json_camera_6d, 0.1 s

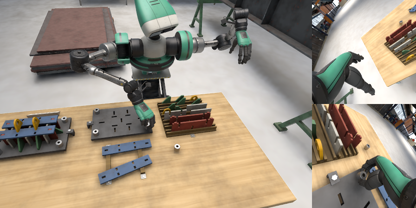R -47 108 977, -7 76 65, 73 48 -49, 21, tips 15 28 125, 24 64 125, 6 64 126, -10 42 56, -22 42 51. L 454 -270 1059, -4 73 68, -19 -68 71, 96, tips 15 12 123, 21 -106 124, 4 -106 125, -13 -107 122, -28 -104 102. Base. Camera 794, 4 -73 -68
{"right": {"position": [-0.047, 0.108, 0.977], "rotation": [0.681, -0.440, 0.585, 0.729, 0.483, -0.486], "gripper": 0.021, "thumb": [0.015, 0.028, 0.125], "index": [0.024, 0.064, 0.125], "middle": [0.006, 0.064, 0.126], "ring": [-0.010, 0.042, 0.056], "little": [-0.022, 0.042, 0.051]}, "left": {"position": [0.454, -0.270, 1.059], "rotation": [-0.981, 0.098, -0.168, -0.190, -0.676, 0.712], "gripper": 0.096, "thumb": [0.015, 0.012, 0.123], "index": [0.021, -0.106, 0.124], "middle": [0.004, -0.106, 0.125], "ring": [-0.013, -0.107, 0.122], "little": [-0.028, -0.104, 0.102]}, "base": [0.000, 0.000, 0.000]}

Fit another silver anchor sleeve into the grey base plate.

{"right": {"position": [-0.047, 0.112, 0.981], "rotation": [0.681, -0.440, 0.585, 0.729, 0.483, -0.485], "gripper": 0.006, "thumb": [0.016, 0.042, 0.121], "index": [0.023, 0.059, 0.124], "middle": [0.006, 0.055, 0.123], "ring": [-0.010, 0.042, 0.056], "little": [-0.021, 0.041, 0.051]}, "left": {"position": [0.454, -0.270, 1.059], "rotation": [-0.981, 0.099, -0.168, -0.190, -0.676, 0.712], "gripper": 0.096, "thumb": [0.015, 0.012, 0.123], "index": [0.021, -0.106, 0.124], "middle": [0.004, -0.106, 0.125], "ring": [-0.013, -0.107, 0.122], "little": [-0.028, -0.104, 0.102]}, "base": [0.000, 0.000, 0.000]}
